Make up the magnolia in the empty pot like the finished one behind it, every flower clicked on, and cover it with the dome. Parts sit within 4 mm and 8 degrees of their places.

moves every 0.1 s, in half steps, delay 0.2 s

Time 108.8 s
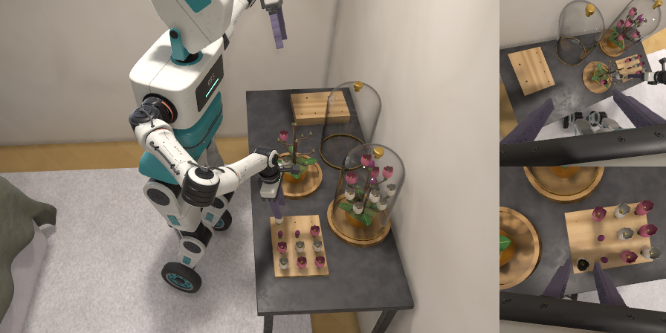C549 R524813470520598494474500403046e467715421 L528725595521590463484466407127e495717670

hold
R500500500
hold
R500510500
R500520500500500500495
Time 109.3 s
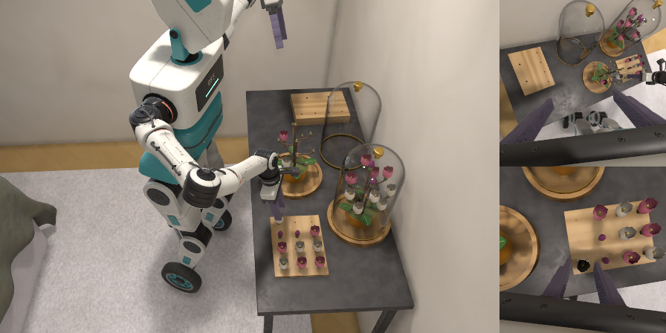C549 R524815470520598494474500403046e468716421 L528725595521590463484466407127e495717670

R498534499
R500542497
R498538499
R500526500500500500496
R500514500
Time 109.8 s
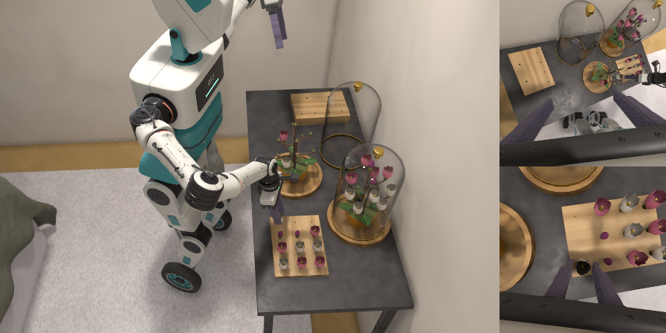C549 R524823470520598494474500403041e469720422 L528725595521590463484466407127e495717669

R500506500500500500496
hold
R500502500500500500496
hold
R500500500500500500496
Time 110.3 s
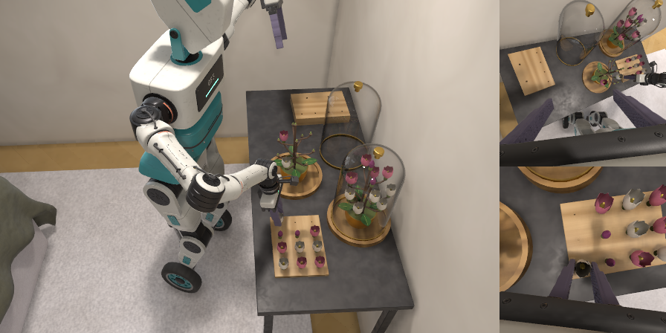C549 R524825470520598494474500403032e469723423 L528725595521590463484466407127e495717669

hold
R500500500500500500496
R500498500
R500488500500500500496
R500474500
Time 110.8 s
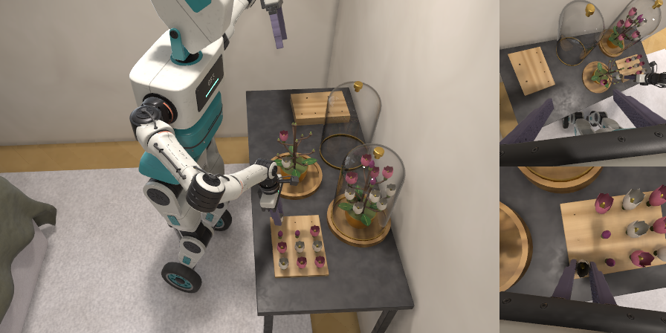C549 R524825470520598494474500403027e469723423 L528725595521590463484466407127e495717670

R502454501500500500496
R505434506500496500505
R515418524500478500500
R526412542500460500500
R535410557500450503505e524448525
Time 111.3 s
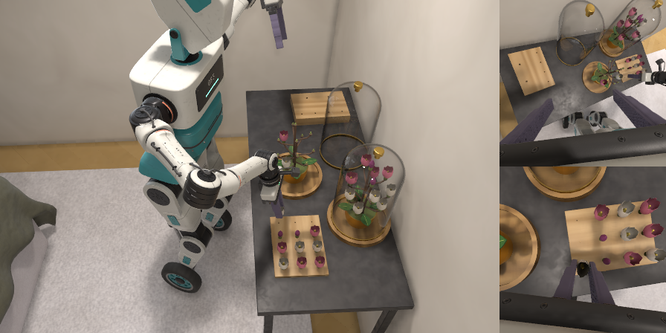C549 R524813471521598495477500403025e468717421 L528725595521590463484466407127e495717670

R542410564499446502500
R546412572500446500500
R546418575500446500500
R549422577501444498500
R548428579501446498500
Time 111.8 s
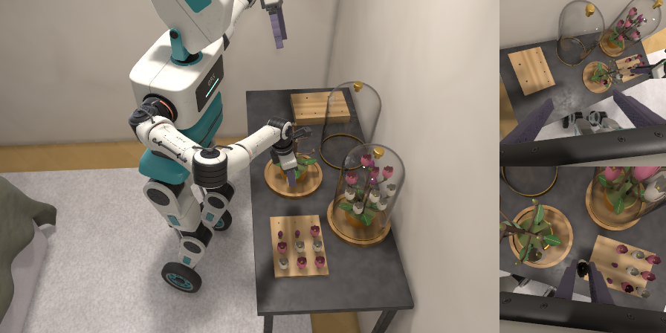C549 R535789488520598505525500403024e474705428 L528725595521591463484466407127e495717669

R546444575500452500500
R543464570500458500500
R533492555501468498500
R525516536501478498500e527562520
R512540517501488498500e519580504
